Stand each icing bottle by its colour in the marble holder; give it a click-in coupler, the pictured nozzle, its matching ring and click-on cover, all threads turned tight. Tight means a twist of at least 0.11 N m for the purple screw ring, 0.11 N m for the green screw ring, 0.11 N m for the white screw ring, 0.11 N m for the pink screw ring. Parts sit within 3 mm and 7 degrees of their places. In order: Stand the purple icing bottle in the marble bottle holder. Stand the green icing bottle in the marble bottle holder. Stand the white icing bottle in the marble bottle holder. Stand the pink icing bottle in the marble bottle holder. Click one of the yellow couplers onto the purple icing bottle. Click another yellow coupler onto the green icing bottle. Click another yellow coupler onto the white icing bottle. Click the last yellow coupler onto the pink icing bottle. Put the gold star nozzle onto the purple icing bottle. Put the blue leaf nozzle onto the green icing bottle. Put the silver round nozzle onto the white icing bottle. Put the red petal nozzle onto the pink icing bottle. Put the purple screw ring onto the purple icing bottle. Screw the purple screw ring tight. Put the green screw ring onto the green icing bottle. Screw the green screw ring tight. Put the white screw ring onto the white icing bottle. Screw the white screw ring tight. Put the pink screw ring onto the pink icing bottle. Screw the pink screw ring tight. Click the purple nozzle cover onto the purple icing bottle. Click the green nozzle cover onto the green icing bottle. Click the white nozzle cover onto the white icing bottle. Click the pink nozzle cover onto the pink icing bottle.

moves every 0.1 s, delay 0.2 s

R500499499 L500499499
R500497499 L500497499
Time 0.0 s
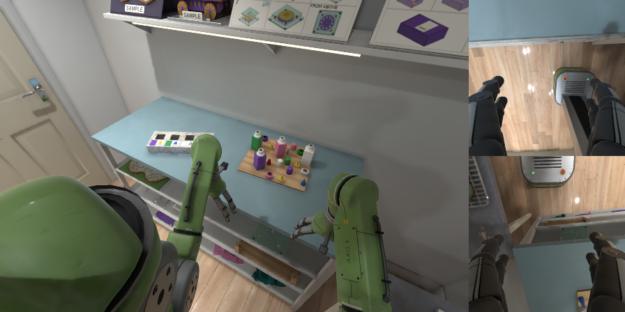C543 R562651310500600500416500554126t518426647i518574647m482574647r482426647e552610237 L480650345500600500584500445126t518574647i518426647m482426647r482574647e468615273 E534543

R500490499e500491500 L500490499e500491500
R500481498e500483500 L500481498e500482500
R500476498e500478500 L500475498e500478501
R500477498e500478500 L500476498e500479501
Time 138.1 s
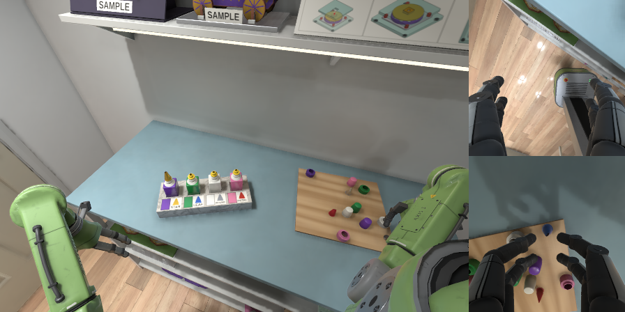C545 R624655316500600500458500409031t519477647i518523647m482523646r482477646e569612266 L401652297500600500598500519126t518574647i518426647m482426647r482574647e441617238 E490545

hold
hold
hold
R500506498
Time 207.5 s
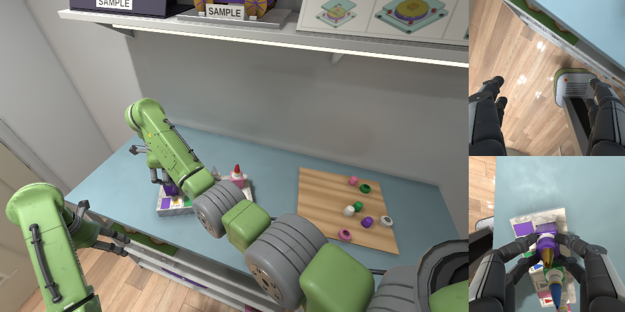C545 R441637355500600500505500600028t519477646i518521646m482521646r482479646e492597301 L402650297500600500598500519126t518574647i518426647m482426647r482574647e442616237 E490545

R501488499i500499500m500499500r500501500
R501478499i500498500r500502500
R502469499
R503464499i500499500
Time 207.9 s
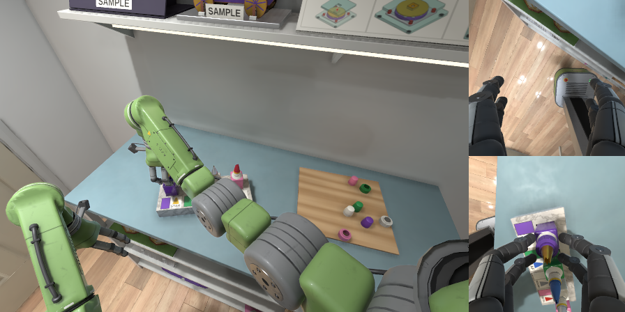C545 R441634355500600500505500600033t518476647i518525647m482525647r482475646e492596301 L401650297500600500598500519126t518574647i518426647m482426647r482574647e442616237 E490545

R509465504500497500500
R519472512500493500500
R530483520500489500500
R539493526500485500500
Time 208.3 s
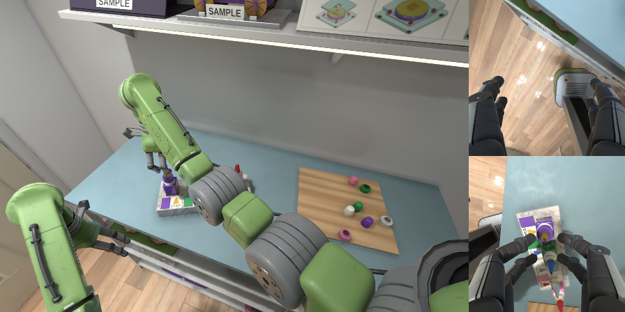C545 R443620357500600500502500600032t518476647i518524647m482524646r482476646e492587303 L402651297500600500598500519126t518574647i518426647m482426647r482574647e442616238 E490545

R544503528500483500500
R544509526500483500500
R543511523500483500500
R542509521500484500500
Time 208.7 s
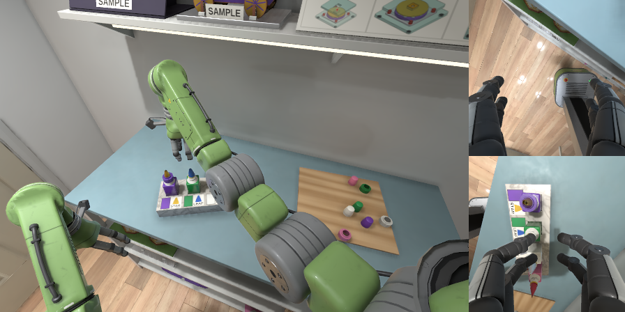C545 R459619368500600500480500598032t518476647i518524647m482524646r482476646e500583309 L401650297500600500598500519126t518574647i518426647m482426647r482574647e442616237 E490545

R544508519500483500500
R549508519501481500500
R552508518501480500500
R553507517500480500500
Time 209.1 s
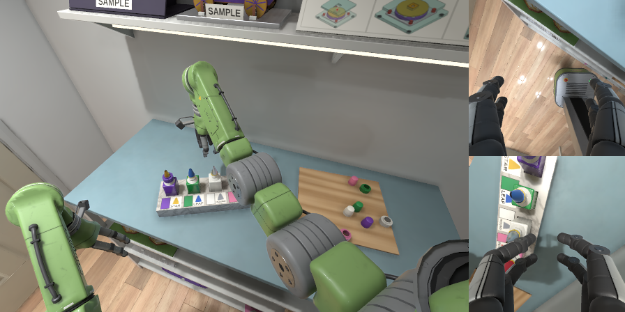C545 R477623378499600500456500590032t518476647i518524647m482524646r482476646e510586313 L401650297500600500598500519126t518574647i518426647m482426647r482574647e442616237 E490545

R553507514500480500500
R554508511500479499500
R555508509500479499500
R555508507500479500500
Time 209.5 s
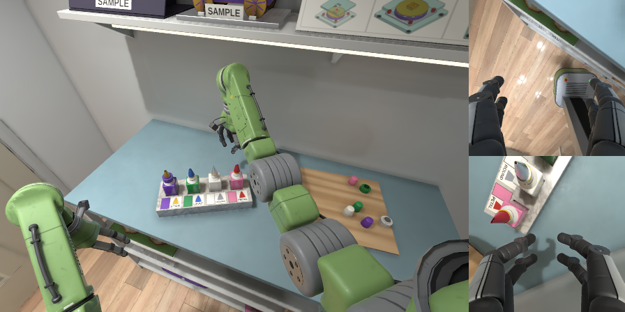C545 R499627386499600500431499572032t518476647i518524647m482524646r482476646e521588316 L401650297500600500598500519126t518574647i518426647m482426647r482574647e442616237 E490545

R555508503500479500500
R555508501500479499500
R554508499500479499500
R554508498500478500500
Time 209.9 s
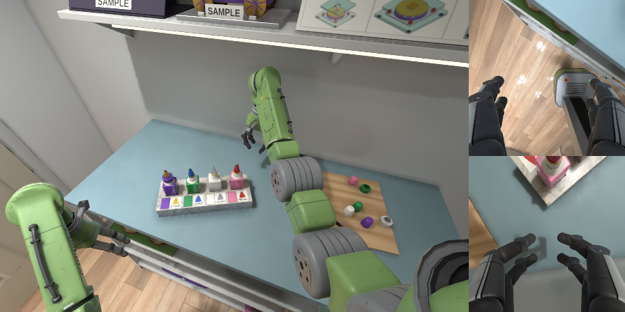C545 R520630389499600500414499551032t518476647i518524647m482524646r482476646e534590316 L401650297500600500598500519126t518574647i518426647m482426647r482574647e442616237 E490545

R555508495500478500500
R554508493500479500500
R554507491500479499500
R554507490501479499500
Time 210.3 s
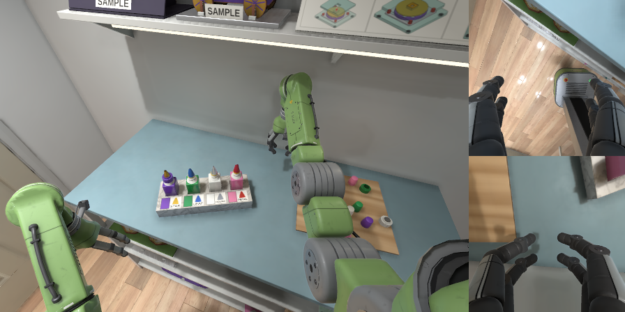C545 R546634389499600499401499517032t518476647i518524647m482524646r482476646e545592315 L401650297500600500598500519126t518574647i518426647m482426647r482574647e442616237 E490545

R553508488500479500500
R552508487500479500500
R553507486500479499500
R552508484500480499500
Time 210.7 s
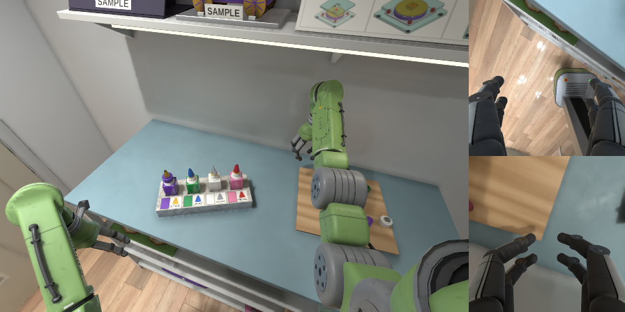C545 R566638386499600499401499489032t518476647i518524647m482524646r482476646e556593311 L401650297500600500598500519126t518574647i518426647m482426647r482574647e442616237 E490545

R552508483500480500500
R551507482500480500500
R551507481500481499500e522491491 Le499501501
R551508480500481499500e523495491
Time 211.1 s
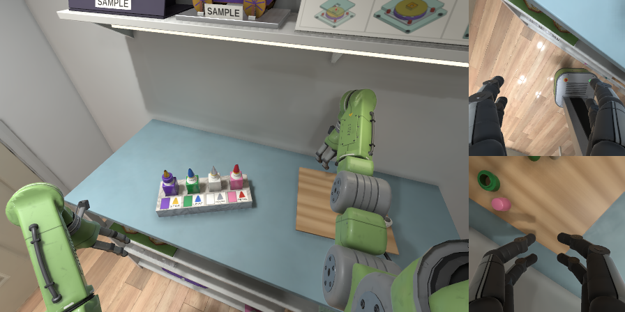C545 R592642379499600499410499456032t518476647i518524647m482524646r482476646e567593308 L401650297500600500598500519126t518574647i518426647m482426647r482574647e441616237 E490545

R549507480501482499500e523499493
R548508480500483500500e523501493
R543508482500484499500e521502495
R535511484500487499500e517505496
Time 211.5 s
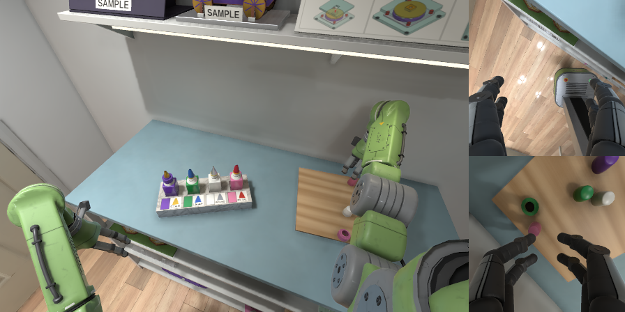C545 R614646371499600499426499433032t518476647i518524647m482524646r482476646e577593304 L401651297500600500598500519126t518574647i518426647m482426647r482574647e441617237 E490545

R524512488501491499500
R513513493501495500500
R505510496500498500500
R501504498
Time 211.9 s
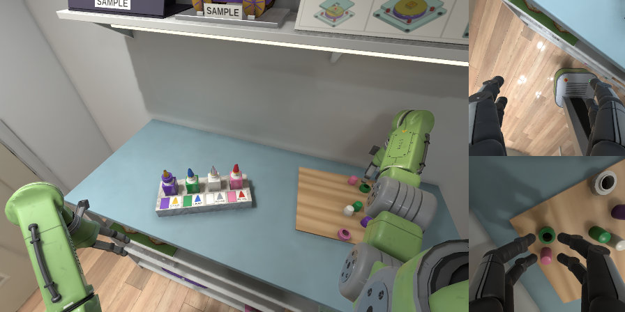C545 R627650366500600499437499422032t518476647i518524647m482524646r482476646e584593302 L401650297500600500598500519126t518574647i518426647m482426647r482574647e441616238 E490545

hold
hold
hold
hold
hold
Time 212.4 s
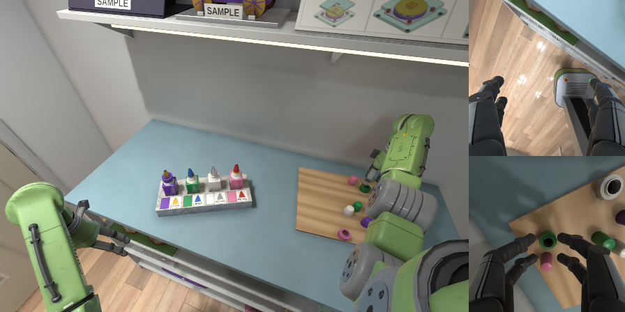C545 R629653366500600499439499421032t518476647i518524647m482524646r482476646e585594302 L401650297500600500598500519126t518574647i518426647m482426647r482574647e441616238 E490545

R497499499
hold
hold
hold
R498505499
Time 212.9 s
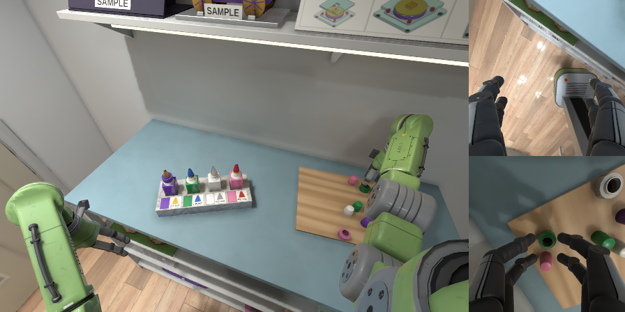C545 R628653366500600499439499421032t518476647i518524647m482524646r482476646e585594302 L401650297500600500598500519126t518574647i518426647m482426647r482574647e441616238 E490545

R496512498501500499500
R497517498
R498517499
R499515499
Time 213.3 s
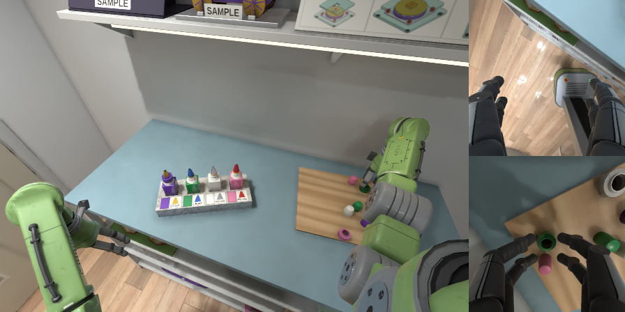C545 R627657365501600500439500421032t518476647i518524647m482524646r482476646e584596301 L401650297500600500598500519126t518574647i518426647m482426647r482574647e441616238 E490545

R499510499
R500505499
hold
hold
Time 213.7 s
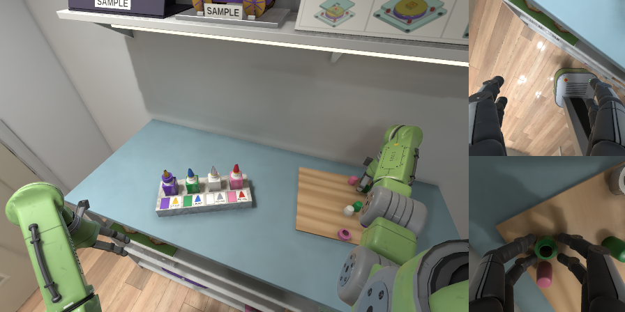C545 R627663366500600500439500421032t518476647i518524647m482524646r482476646e584600301 L401650297500600500598500519126t518574647i518426647m482426647r482574647e441616237 E490545

hold
Rt500506500i500495500m500495500r500505500
Rt500511500i500489500m500489500r500511500
Rt500503499i500496499m500496499r500504499
Rt500507498i500490497m500490497r500510497
Rt500501500i500497500m500500501r500503500
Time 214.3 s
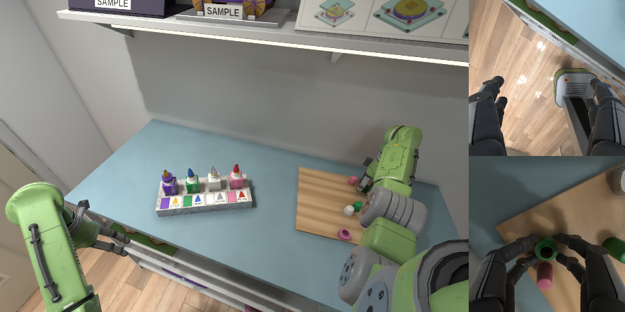C545 R627663366501600500439500421023t518481647i518520647m482520646r482480647e584600301 L401650297500600500598500519126t518574647i518426647m482426647r482574647e441616238 E490545

Rt500503500i500497500m500498500r500503500
Rt500505498i500493498m500492498r500507498
Rt500507497i500489495m500488495r500510496
R499493499
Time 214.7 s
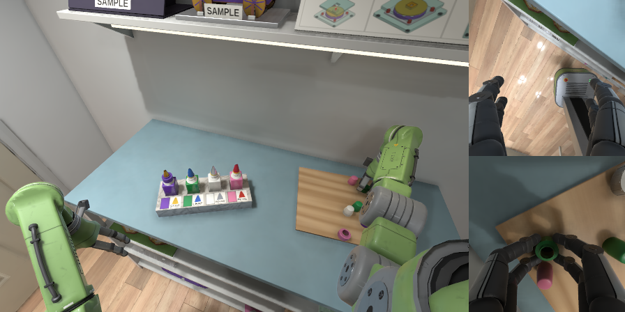C545 R627663366501600500439500421016t518484647i518516647m482517647r482484646e584600301 L401650297500600500598500519126t518574647i518426647m482426647r482574647e441616238 E490545

R499484499
R496475496500498500500i500492497m500492497
R490469491500496501500
R480472484500491501500t500506498i500491497m500491497r500510496
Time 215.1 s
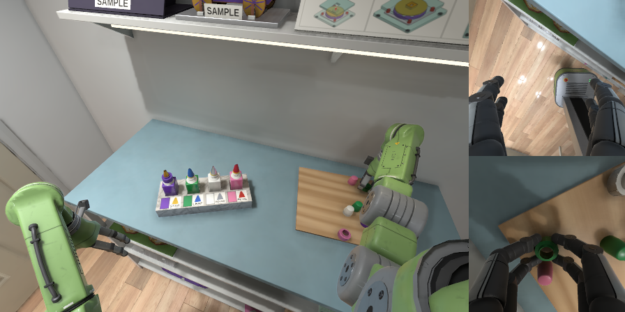C545 R627660366501600500439500421013t519485646i518514645m482515645r482485646e584599301 L401650297500600500598500519126t518574647i518426647m482426647r482574647e441616237 E490545

R469481476500484500500t500508497i500489496m500489496r500512495
R459490473499480500500t500509496i500488495m500488495r500514494
R453493475499477501500i500487495m500487495
R449493480499476501500
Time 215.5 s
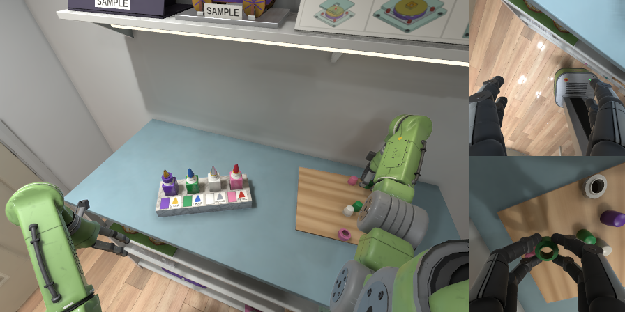C545 R622650361500600501447501415013t519485646i518514645m482515645r482485646e578598294 L401650297500600500598500519126t518574647i518426647m482426647r482574647e441616237 E490545

R447493485499475500500
R447494491499475500500e474502484
R446494497499475501500
R446494502499474501500
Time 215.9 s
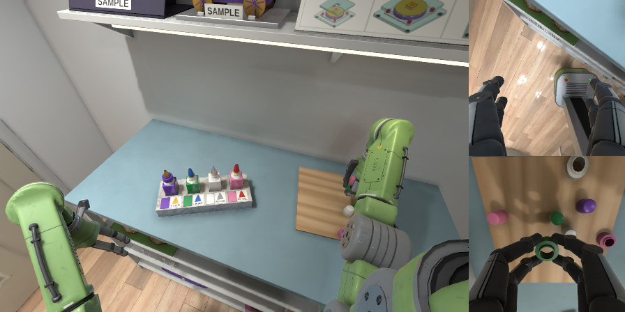C545 R599647351501600501482501402012t519486645i518514645m482515645r482486645e565601283 L401650297500600500598500519126t518574647i518426647m482426647r482574647e441616238 E490545

R446494506499473501500
R446494509499473501500
R448494512499474501500
R450492515500474501500t499506498i500489496m500489496r500511496
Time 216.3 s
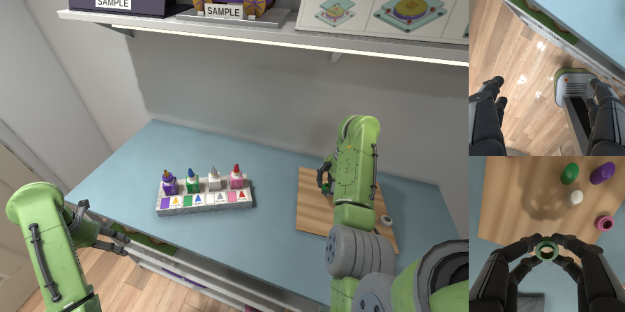C545 R577644351501600500521500402012t519486645i518514645m482515645r482486645e556600279 L401650297500600500598500519126t518574647i518426647m482426647r482574647e441616238 E490545

R451489516500474501500t499507497i500487495m500487495r500513495
R452485517500474501500t499508497
R453481517501475501500t500507497i500488495m500488495r500512495
R454479517501476501500t500509497i500487495m500487495r500513495
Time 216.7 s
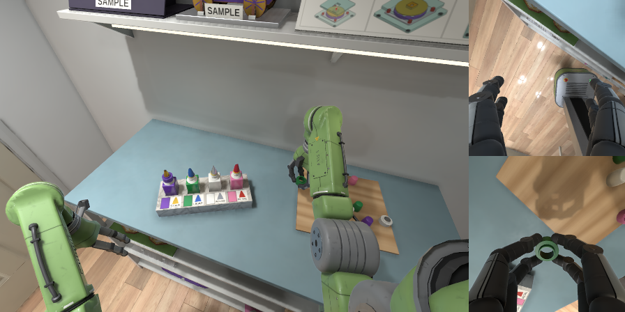C545 R555641357500600499557499418013t519486646i518514645m482515645r482486645e549597283 L401650297500600500598500519126t518574647i518426647m482426647r482574647e442616238 E490545

R454479516500476500500
R454478516500475500500
R454478515501475501500
R454478514501476501500
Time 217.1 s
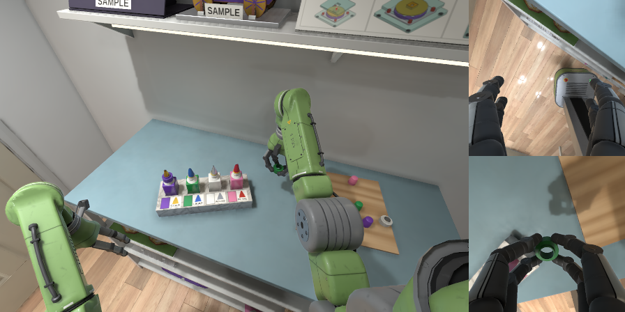C545 R534632365501600499583499444012t519486646i518514645m482514645r482486645e542589291 L401650297500600500598500519126t518574647i518426647m482426647r482574647e442616238 E490545

R453479512501476501500
R451482509501476501500
R450487506500475501500
R449492503500475501500
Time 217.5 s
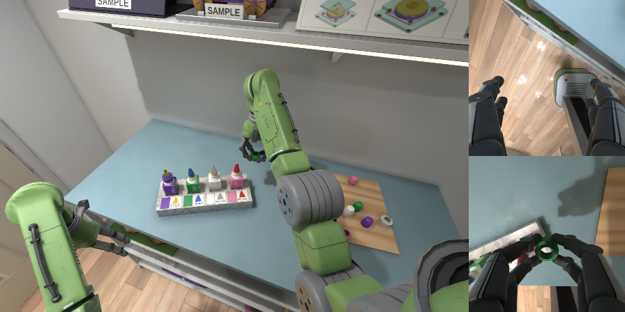C545 R514624371501600499597499478012t519486646i518514645m482514645r482486645e533580299 L401650297500600500598500519126t518574647i518426647m482426647r482574647e442616237 E490545

R448496499501475501500
R448498492501475501500
R450498486501476501500
R452496481501477501500
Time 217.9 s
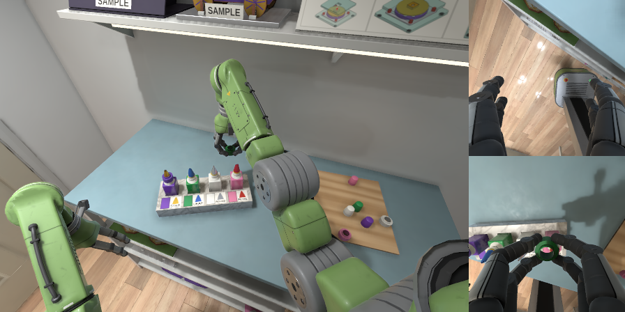C545 R494620373501600499599500510012t519486646i518514645m482514645r482486645e521574303 L401650297500600500598500519126t518574647i518426647m482426647r482574647e442616237 E490545

R456495477501478501500t499505498i501492497m501491497r501508497
R463498476500481500500i501492497m501491497r501508497
R471503478500484500500i501492497m501491497r501509497
R480507483500489501500i501492497m501491497r501509497
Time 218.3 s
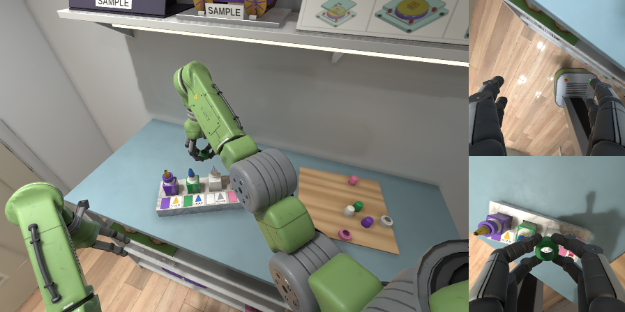C545 R471619365500600500588500548012t519486646i518514645m482515645r482486645e511572301 L401650297500600500598500519126t518574647i518426647m482426647r482574647e442616237 E490545

R489511489500494501500
R496509494500497501500
R499504497
R501500498
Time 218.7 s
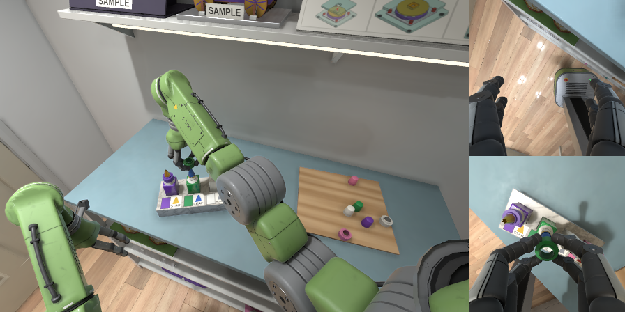C545 R461622358501600500578500563013t518485646i518514645m482515645r482485645e507575297 L401650297500600500598500519126t518574647i518426647m482426647r482574647e442616238 E490545

R501499498500500500500
hold
R502501499
R504504500
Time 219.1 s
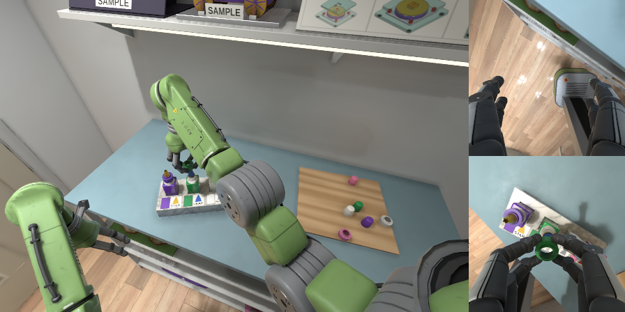C545 R460623357500600500577500564013t518485646i518514645m482515645r482485645e506576297 L401650297500600500598500519126t518574647i518426647m482426647r482574647e442616237 E490545

R504509500e500511502
R503516499
R502519499
R501516499
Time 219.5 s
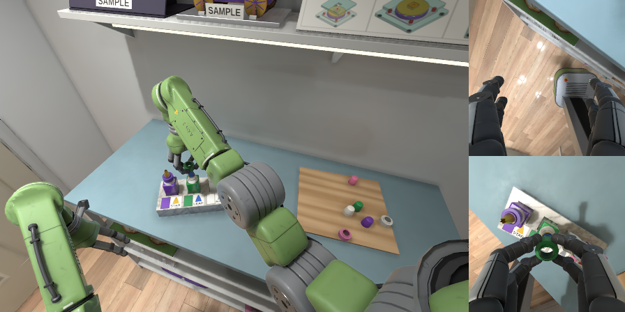C545 R461625357500600500577500564013t518485646i518514645m482515645r482485645e507578297 L401650297500600500598500519126t518574647i518426647m482426647r482574647e442615238 E490545

R501514498
R501511499
R501508499500511500500
R502503499500532500500
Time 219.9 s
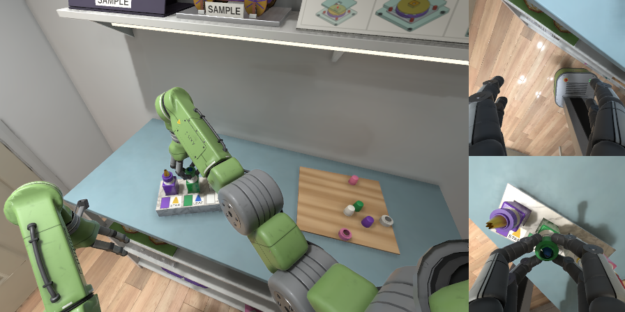C545 R461632357500600500577500564013t518485646i518514645m482515645r482485645e507583297 L401649297500600500598500519126t518574647i518426647m482426647r482574647e442615237 E490545

R502501498500547500500
R501501498500552500500t500508497i501489496m501489495r501511496
R501501498500552500500t500509496i501488495m501487494r501512495
R502501498500552500500i501487495m501486494r501513495
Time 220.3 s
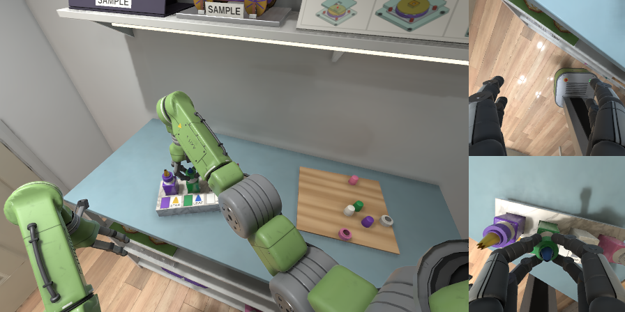C545 R461634357500600500596500528013t518485646i518515645m482515645r482486645e507587297 L401649297500600500598500519126t518574647i518426647m482426647r482574647e442615238 E490545

R502501498500552500500i501487495
R501501499499552500500i501487495m501487495r501513495
R501501499499553500500m501487495r501513495
R501501498500552500500e499503501
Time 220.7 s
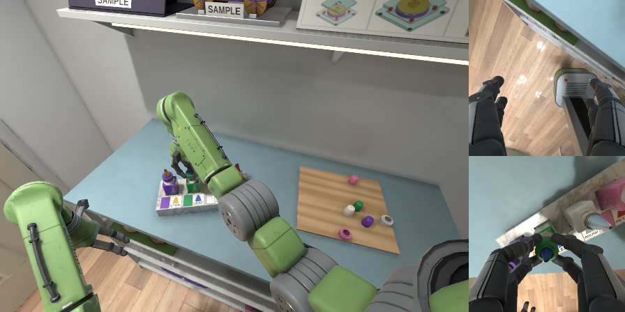C545 R461634357500600500589500454012t519486645i518514645m482514645r482486645e506592297 L401649297500600500598500519126t518574647i518426647m482426647r482574647e442615238 E490545

R501500498500552500500e500498500
R501501498499552500500
R501501498499552500500e499502503
R501501499500552500500e499500502
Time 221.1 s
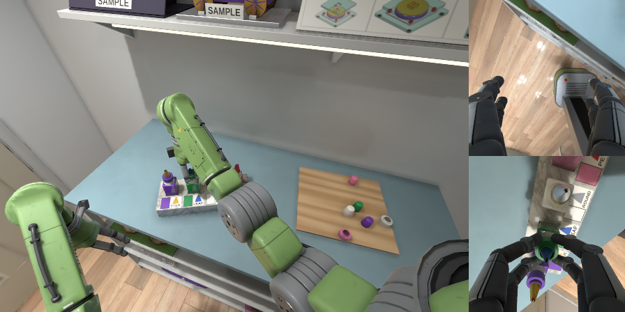C545 R461635357500600500530500405012t519486645i518514645m482514645r482486645e506594298 L401650297500600500598500519126t518574647i518426647m482426647r482574647e442616237 E490545

R501501499500552500500e500500501
R501500498500552500500e500501502
R501500498500552500500e500500502
R501501499500552500500e500501502
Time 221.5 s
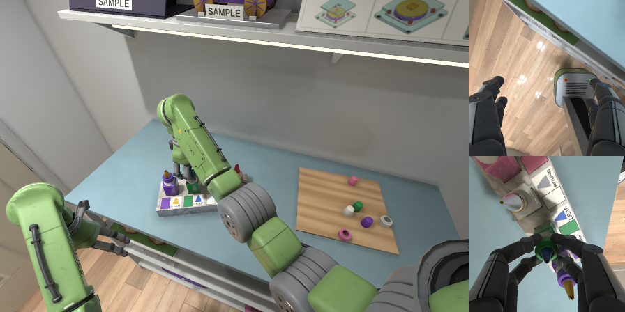C545 R461635357500600500455500411012t519486645i518514645m482514645r482486645e506595298 L401651297500600500598500519126t518574647i518426647m482426647r482574647e442616238 E490545

R501501499500552500500e500501502
R501500499500552501500e500501502
R501500499500552501500e500500502
R501501499500552500500
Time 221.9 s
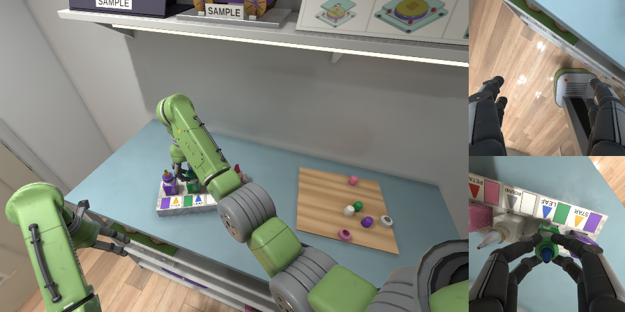C545 R461635357500600501406500467012t519486645i518514645m482514645r482486645e506595298 L401650297500600500598500519126t518574647i518426647m482426647r482574647e442616238 E490545

R501501499500552500500e499501502
R501500499500553501500e501498500 Le500501501
R501500499500553501500
R501501499500552500500
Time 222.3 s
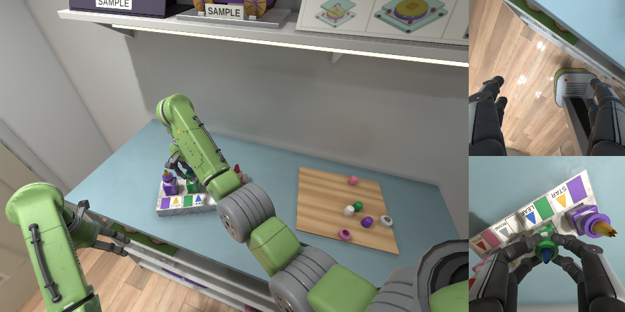C545 R460635357500600500409500542012t519486645i518514645m482514645r482486645e505596299 L401651297500600500598500519126t518574647i518426647m482426647r482574647e442616238 E490545

R501500499500552500500
R501500499500552500500
R502501499500541500500
R502500499500520500500
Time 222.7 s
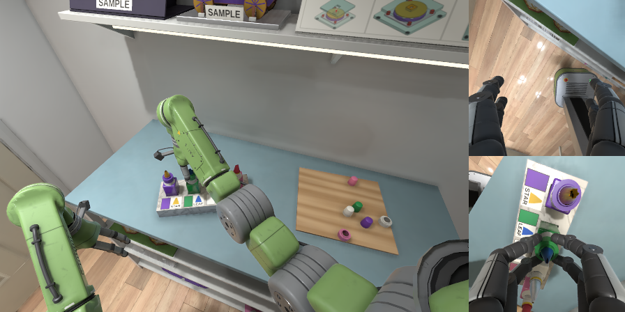C545 R460636357500600500465500594012t519486645i518514645m482514645r482486645e505598299 L401651297500600500598500519126t518574647i518426647m482426647r482574647e442616238 E490545

Ri501487496m501487495r501513495
R501500499i501487496m501487495r501513495
Ri501487495m501487495r501513495
Rt500504499i501494498m501493498r501507498
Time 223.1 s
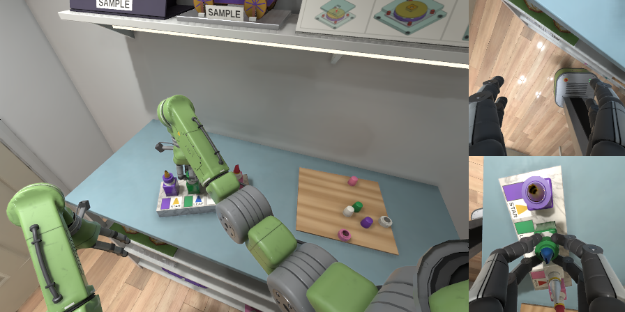C545 R461636357501600500502500600012t519486645i518514646m482514645r482486645e505599300 L401651297500600500598500519126t518574647i518426647m482426647r482574647e442616238 E490545

Rt500500499i500500499m500499500r500501500
Rt500499500i500501500m500501500r500499500
Rt500498500i500501500m500501500r500498500
Rt500498500i500502500m500502500r500498500
Rt500497500i500503500m500503500r500497500
Rt500496500i500504500m500504500r500496500
Rt500498500
Rt500498500
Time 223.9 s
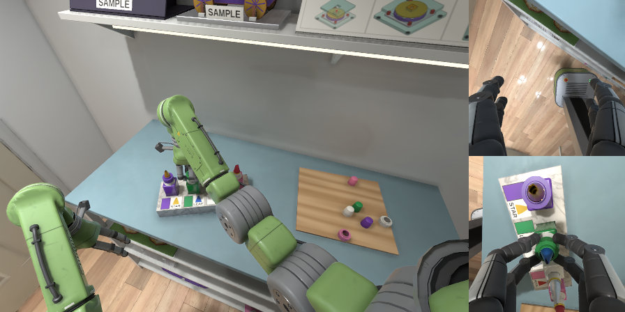C545 R461636357501600500502500600019t519483645i518517646m482517646r482483646e505600300 L401651297500600500598500519126t518574647i518426647m482426647r482574647e442616238 E490545

Rt500498501i500502501m500502501r500498501
R502499499500489500500i500502501r500498501
R501499499500468500500m500502501
R501499499500453501500
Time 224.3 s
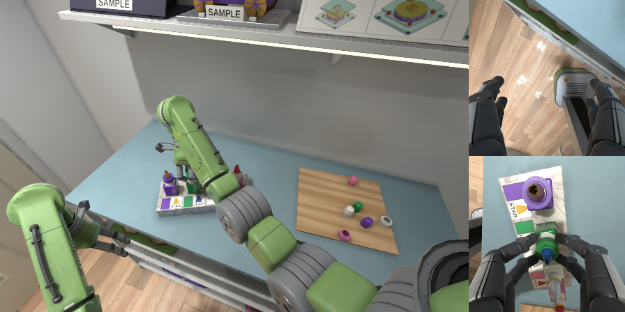C545 R461636357501600500500500600025t519479646i518521646m482521646r482479646e505600300 L401651297500600500598500519126t518574647i518426647m482426647r482574647e442616238 E490545

R501499498500448501500t499499500i500501500r500499500
R502499498500448500500m500501500
R502498499500448500500
R501498499500448500500
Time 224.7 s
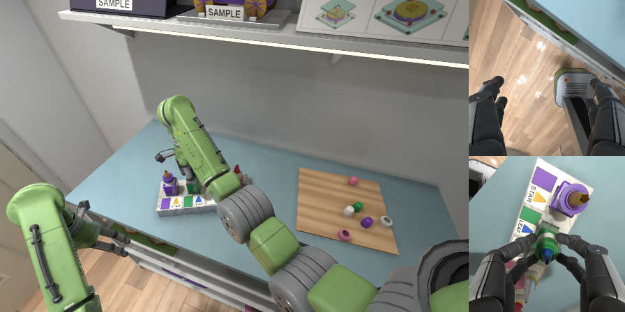C545 R461636357500600500437500578028t519478647i518522647m482522647r482478647e505598299 L401651297500600500598500519126t518574647i518426647m482426647r482574647e442616237 E490545

R501499499500448500500
R501499499500448500500
R502499499500448500500
R502499499500448500500
